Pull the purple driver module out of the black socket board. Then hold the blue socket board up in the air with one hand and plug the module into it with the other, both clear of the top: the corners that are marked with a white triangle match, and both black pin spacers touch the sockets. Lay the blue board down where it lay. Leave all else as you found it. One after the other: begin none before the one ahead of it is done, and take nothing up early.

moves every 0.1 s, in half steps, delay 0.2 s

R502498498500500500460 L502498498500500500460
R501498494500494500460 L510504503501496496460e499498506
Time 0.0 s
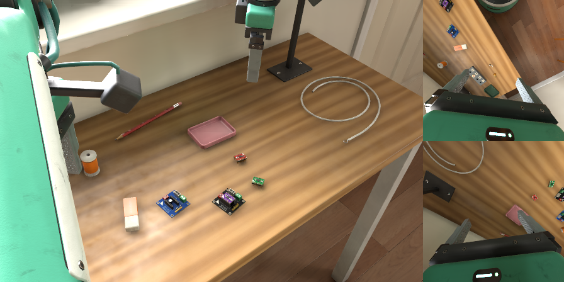C544 R525613423500600500486500401110e606578463 L461588310501600499486500401110e500553228

R500496488500488500460 L518512513503492490460e499492506
R499496480500480502460 L529520523506486485500e499498510
R498496475500470502463 L538524530509482481500e497520518
R496496471500466500500 L545530535509480477460e499538518
R497496469500464500500 L549534540510478475481e499540522
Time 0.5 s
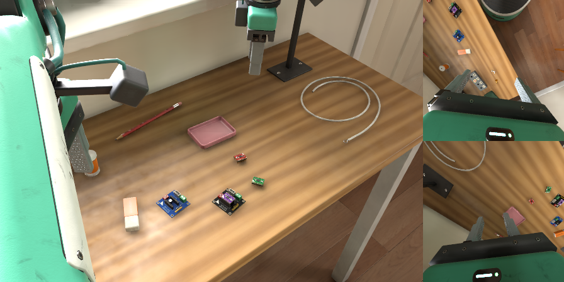C544 R525612419499600500502500400030e604579462 L467592315511599504495504400083e500554230

R497496467500462500500e478494499 L548534542510476473500
R497494467500462502500e478488499 L550534542510476473500
R497494469498464502500 L550532542510476473500
R499496469498464500500 L548534542510476473500
R497496469500462500500 L546532543510476473500
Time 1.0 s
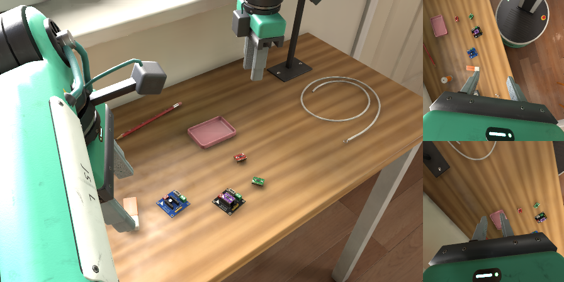C544 R523612411499600499536499407030e599579461 L480602326533593517520511403064e500565234

R497496467500462502500e476496496 L548532542510476473500
R497494467500464502500e476488498 L548532542510476475500
R499494469500464500500 L548532542512476475500
R497496469498462500500 L546530543512476473500
R497496469498462502500 L544530543510478473500
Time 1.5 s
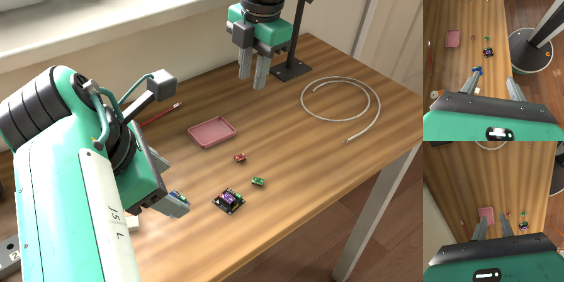C544 R522611403499600498566499425030e592579460 L493611339548580535544512411064e503579236

R497496467500464502500e473498492 L544530543510478473500
R497496469500464500500e472488496 L546532541510476473500
R497494469500464500500e473494494 L544532541510476475500
R497494467500462502500 L542534541510476475500
R499496469500464502500 L535542536509480479500
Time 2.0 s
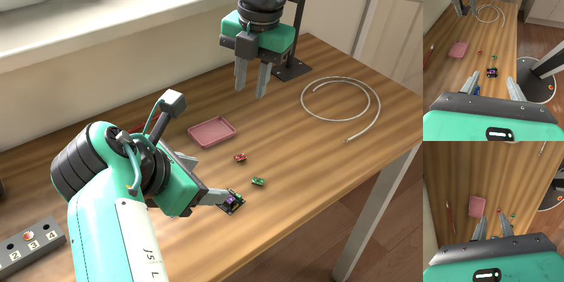C544 R521611395500600497588499453030e585579458 L505621351557563553565505424064e509594237

R492498471498468500500e475502490 L521558523506486485500
R488500472498472500500e475492492 L506560511503492490500
R485498478500478500500e477486494 L498552502
R494504499500498498500 L490484497500502502500
hold
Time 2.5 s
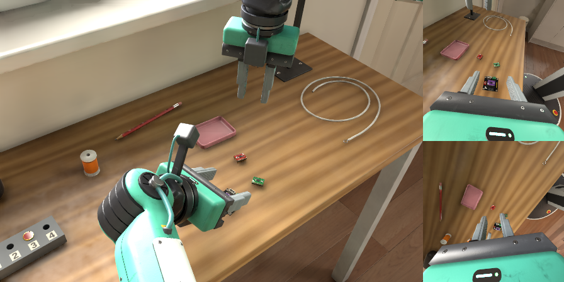C544 R522610391499600496596499471030e582579457 L511634357558553562573500432064e516606239

R492502497500500500500
L496508499498500498500
hold
R492502501e501490504
R492502501e500468510 L496502501
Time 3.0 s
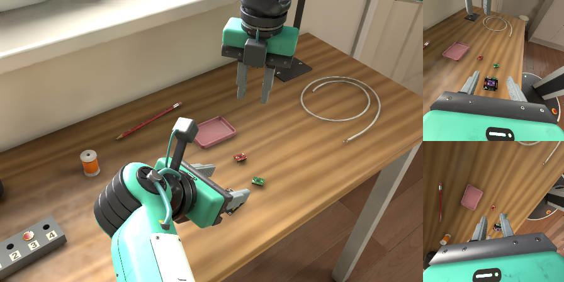C544 R522610391500600497596499471030e582579457 L511629357558554561573500431064e514603238

R494504501 L494504501
hold
hold
R494500499 L498502502
hold
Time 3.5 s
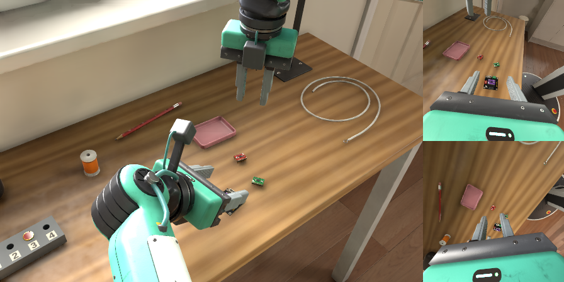C544 R521611390500600497596499472030e582579457 L510629356558554561573500431064e514603238

R497502504
R511504510
R526502516 L497502504
R503500505
L503500505
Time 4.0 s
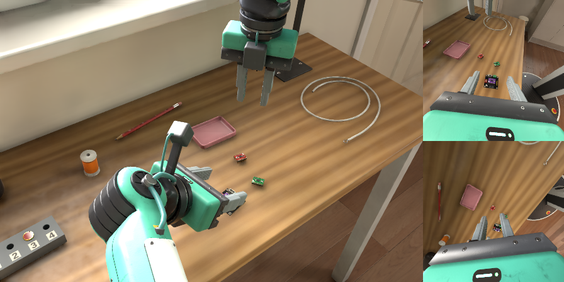C544 R522611391500600497596499472030e583579457 L509629356558554561573500431064e514603238

R503500507
hold
hold
R536510475
R568518453
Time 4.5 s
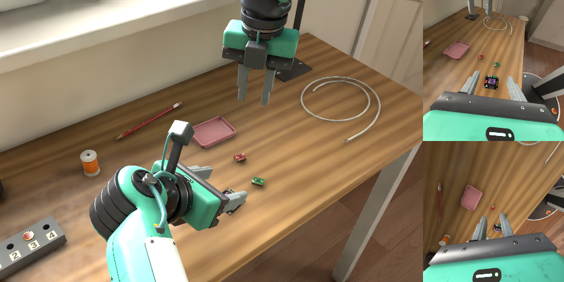C544 R522611391500600497596499472030e584578458 L510629356558554561573500431064e514603238

R565512471
R546502503
R532498519 L502496498
R523496522 L502496498
R512498514
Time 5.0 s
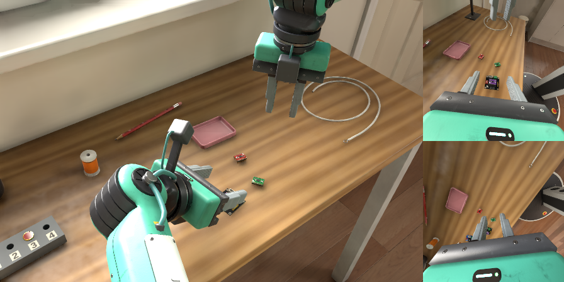C544 R536614388500600497596499472030e592577460 L510630357558554561573500431064e514603238

R503498505
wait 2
L502498498
hold
R503496496
hold
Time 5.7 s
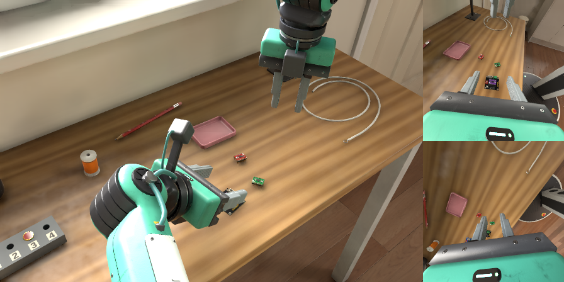C544 R537614390500600497596499472030e595576462 L510630357558554561573500431064e514603238

hold
hold
Re498490502
Re495470505
Re497460510
Re495458507
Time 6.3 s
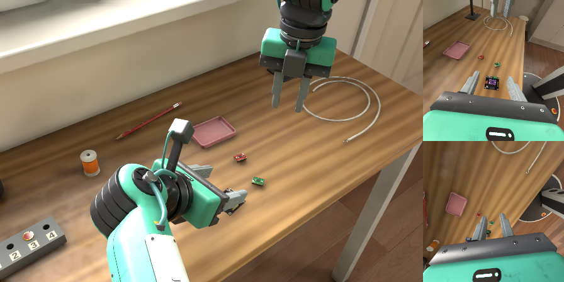C544 R537614390500600497596499472030e594573462 L510630357558554561573500431064e514603238

Re495462505
Re497464506
Re495466503
R502496500e497466504
Re496466501
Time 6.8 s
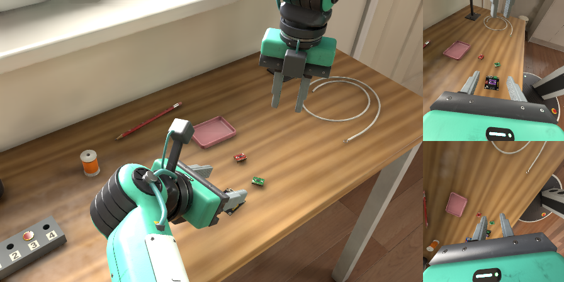C544 R537614390500600496596499472030e593562464 L510630357558554561573500431064e514603238

Re494464501
Re492466499
R502498498502500500500e494470501
Re492466501
R502498500e494466499 Le499500504
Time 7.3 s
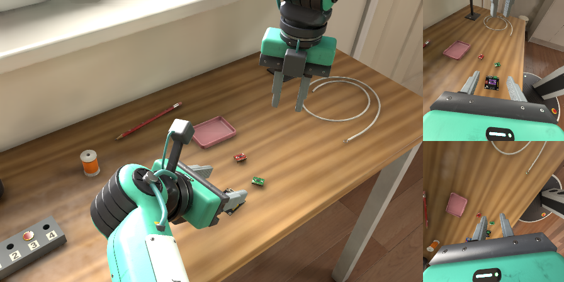C544 R537614390500600496596499471030e593553465 L510629357558554561573500431064e514603238

Re494464497
Re496466499
Re491466495
Re491462495
R500496500e493466495
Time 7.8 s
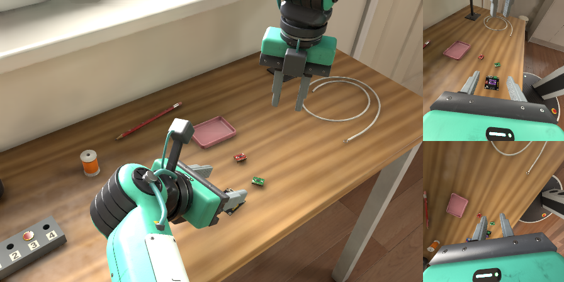C544 R537614390500600496596499472030e592543464 L510630357558554561573500431064e514603238

Re496482497
R502498498
hold
hold
L508518501500500500490
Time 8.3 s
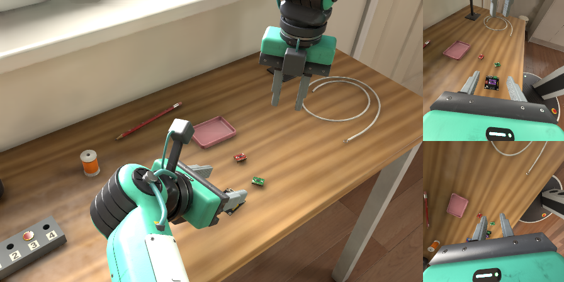C544 R537614390500600496596499472030e591538464 L510630357558554561573500431064e514603238

L514536504
L513544506502500500500
L511540506
L510534503
L504522501500498500500
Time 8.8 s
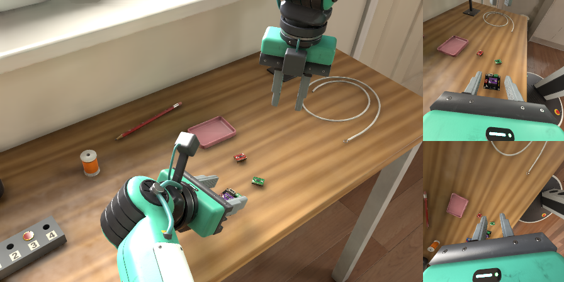C544 R537614390500600496596499472030e591539464 L512639358558553561573500431054e517607240

R502498498 L502510498
hold
hold
hold
R495498491500492500500 L500500498500500500477
R489498482500484500500 L500496498
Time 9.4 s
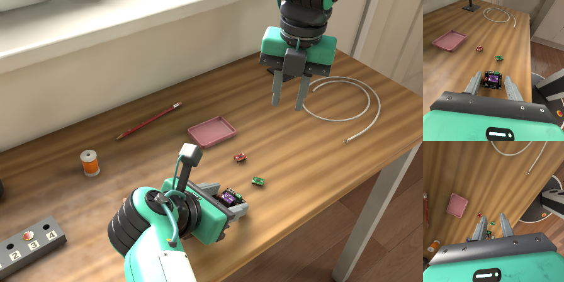C544 R537614390500600496596499472030e591539464 L513642359558553562573500432054e518609240

R482498473500476500500 L500478498
R476498468500470500500 L502456498
R475498466500466502500 L501438496500500500500
R475498466500466502500 L497430495498500498500
R473498466500466500500e449484476 L491440491494498497500
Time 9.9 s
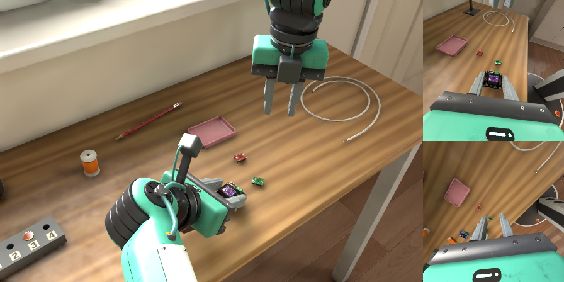C544 R532614383501600496600499495030e580537460 L512634358558553562573500432041e516606239

R473498464498464500500 L488460488493498495500
R471496461498464502500 L491480491
R473498464500464502500
R473498464500464500500 L502498498500500500500
R475498464500466500500
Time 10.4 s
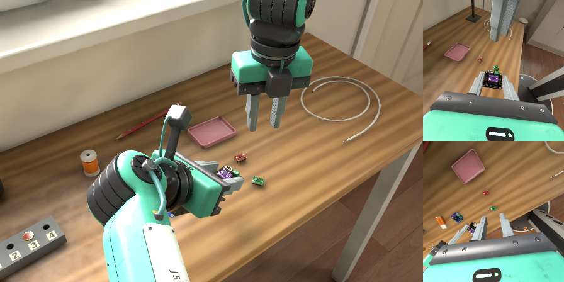C544 R524614374501600496596500529030e567534453 L510625357559554560574495433041e513601238

R473498464500466502500 L502498498
R473498464498464502500e458496469
R473498464498464500500e458494467
R475500466500466500500
R477502466500470502500
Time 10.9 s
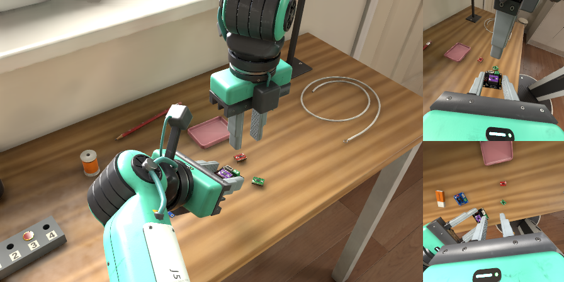C544 R516614364503600495580501559030e555533445 L510625357559554560574495433041e513601238

R478506468500474502500
R481516475500484502500
R487524482500494500500
R495516491500498500500
R501504496
